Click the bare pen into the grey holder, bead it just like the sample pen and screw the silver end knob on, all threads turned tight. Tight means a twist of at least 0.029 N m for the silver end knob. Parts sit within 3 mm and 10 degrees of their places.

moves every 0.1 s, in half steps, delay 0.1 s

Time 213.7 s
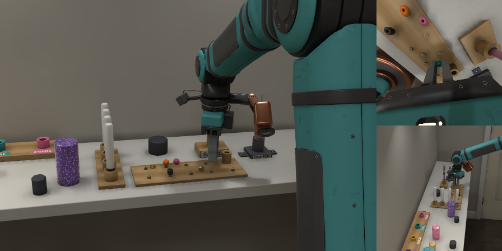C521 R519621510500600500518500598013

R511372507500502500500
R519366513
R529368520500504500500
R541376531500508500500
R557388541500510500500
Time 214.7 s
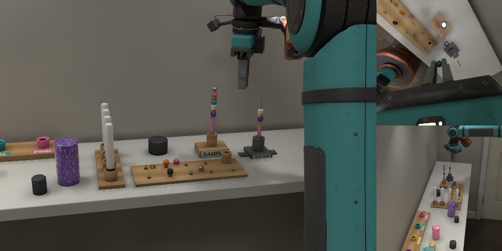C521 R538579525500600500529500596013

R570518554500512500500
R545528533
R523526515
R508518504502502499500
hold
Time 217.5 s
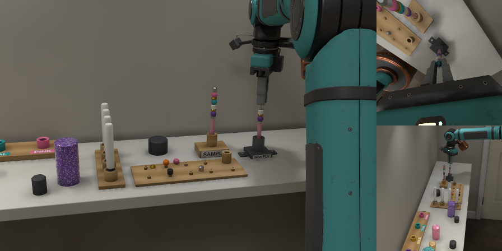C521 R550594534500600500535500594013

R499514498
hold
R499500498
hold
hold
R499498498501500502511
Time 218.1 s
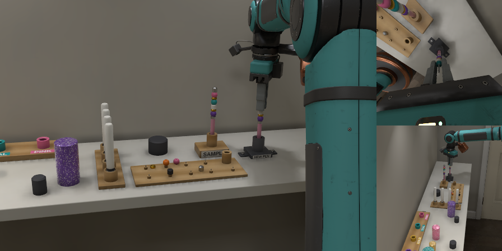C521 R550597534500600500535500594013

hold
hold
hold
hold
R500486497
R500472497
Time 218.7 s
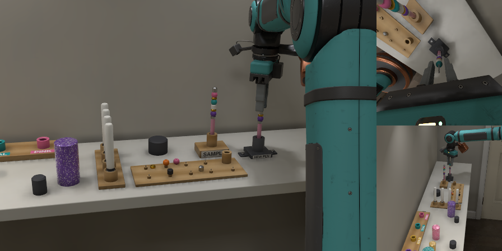C521 R550597534500600500535500594024

R497446497
R495422497
R474420488
R446434475500502500500
R412462459
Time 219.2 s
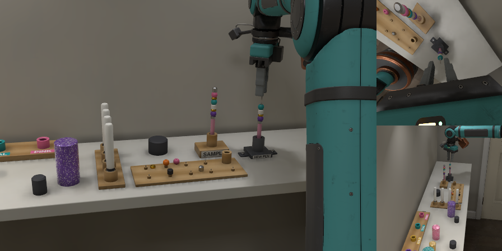C521 R548585533500600500535500594024

R388488449500504500500
R375508442
R368520440500504500500
R368524440500504500500
R368526440500504500500
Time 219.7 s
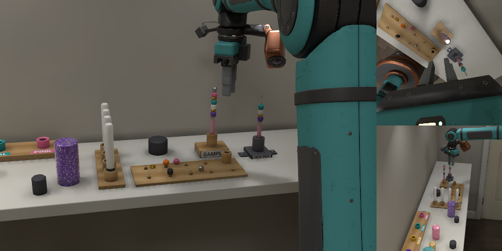C521 R525585523500600500537500593024

R371534441
R374540441498504501500
R378554443
R384568448498504501500
R398586455
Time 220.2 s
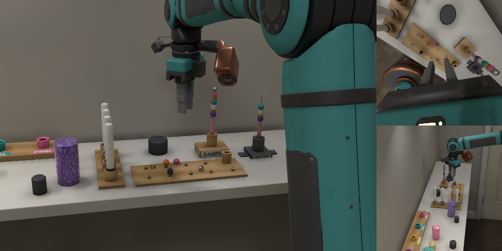C521 R498593511500600500540500592024

R414602462
R439608470
R462604479501500502500
R483582488
R493558495
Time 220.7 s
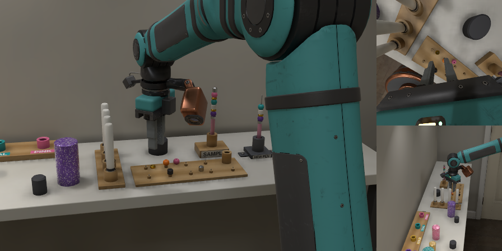C521 R484614505500600500541500591024

R499534498
hold
hold
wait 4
R504496499
hold
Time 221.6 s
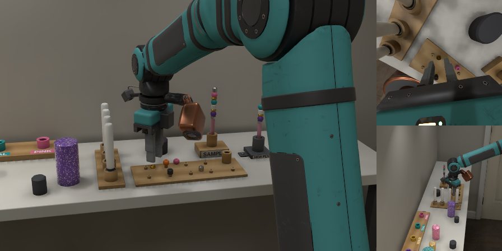C521 R483621505500600500541500591024

hold
hold
R500506497
R500516497
R500524497
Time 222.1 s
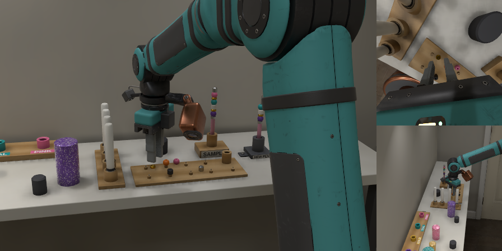C521 R483621505500600500541500591024

R499526498
R500522500
R502518499
R502512499
hold
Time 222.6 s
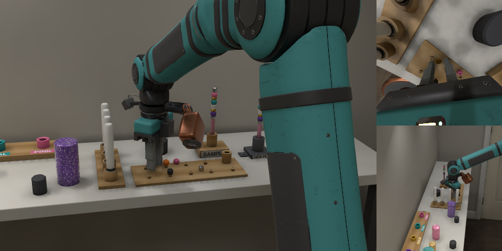C521 R483626505500600500541500591024

hold
R502498499500502500476
hold
hold
R502498499500500500500
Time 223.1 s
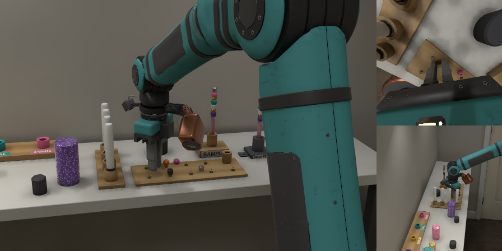C521 R483627505500600500542500591012

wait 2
R502484499
R504464499
R515432503500498500500
R532406510
R557396523500496500500
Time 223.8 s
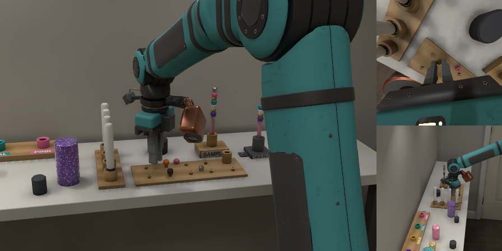C521 R484620505500600500541500591012

R582398533500494500500
R600410542500494500500
R612420548500494500500
R619430550500492500500
R622434550502492499500
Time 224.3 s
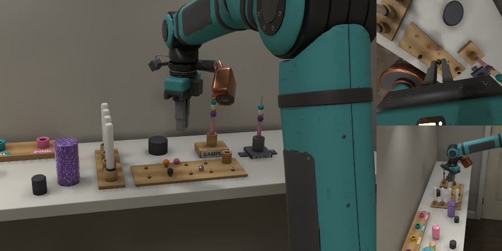C521 R502602513500600499537501593012

R623436549502492499500
R623436549502492499500
R623436549500492500500
R623438552500492500500
R620442551502492499500
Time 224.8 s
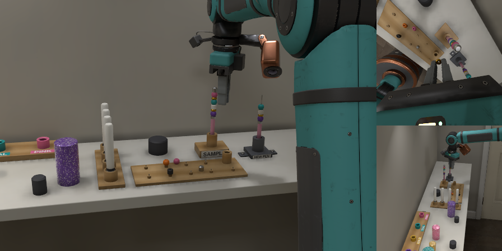C521 R527589524499600500532501595012

R618448548502492499500
R601466541502494499500
R584488532
R555510522
R529518510
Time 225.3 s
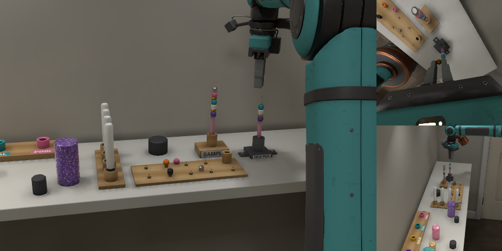C521 R548582533499600500527500596012

R510516502500498500500
hold
hold
hold
hold
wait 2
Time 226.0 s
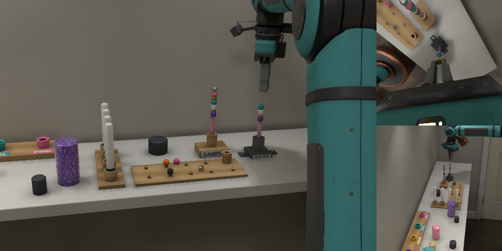C521 R551585534499600500526500596012

R497498497
hold
R496496498
R497496497
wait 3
R502504499
R504512499
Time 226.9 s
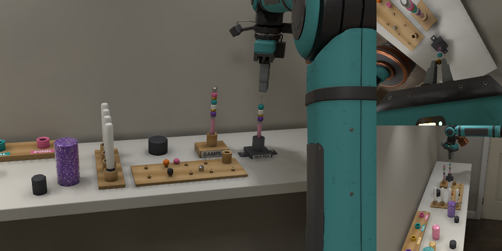C521 R550584534499600500526500596012

R504518499
R503522500
R502528499
R500534497
R499532498
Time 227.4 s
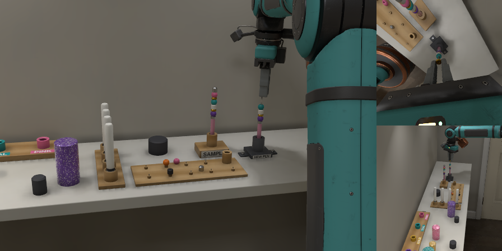C521 R551588534499600500526500596012

R499526498
R499514498
hold
hold
hold
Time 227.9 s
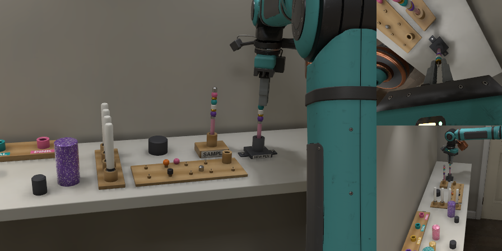C521 R551594534499600500526500596012

R499498498502500499510
hold
hold
hold
R500494497
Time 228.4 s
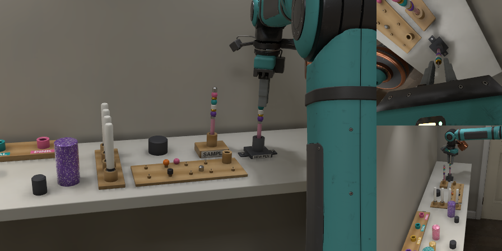C521 R551594534500600500526500596022

R500482497
R497464497
R491436495
R478416489500498500500
R447418476500496500500
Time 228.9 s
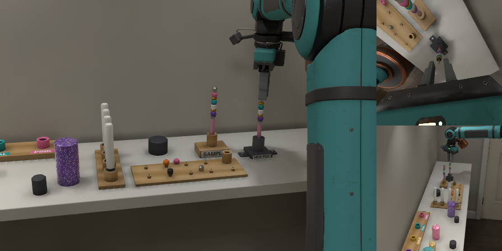C521 R550588534500600500526500596022

R413438463500492500500
R384468450500490500500
R369492445500488500503
R366512444500488500500
R368526443500488500500
